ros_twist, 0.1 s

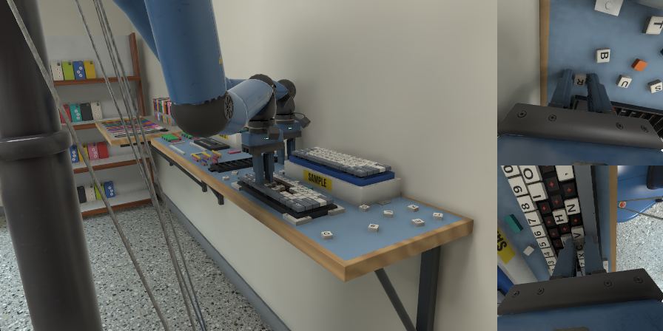R 368 63 42, 0 0 -100, -100 0 0, 17. L 572 277 16, 0 0 -100, -100 -2 0, 28. Base. Camera -61 -722 319, 43 87 -26, 89 -45 -6

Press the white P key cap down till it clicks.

right_twist: {linear: {x: 0.000, y: 0.000, z: 0.000}, angular: {x: 0.04, y: 0.01, z: 0.00}}
right_gripper: {position: 0.014}
left_twist: {linear: {x: 0.000, y: 0.000, z: 0.000}, angular: {x: 0.00, y: 0.00, z: -0.04}}
left_gripper: {position: 0.028}
cmd_vel: {linear: {x: 0.000, y: 0.000}, angular: {z: 0.00}}
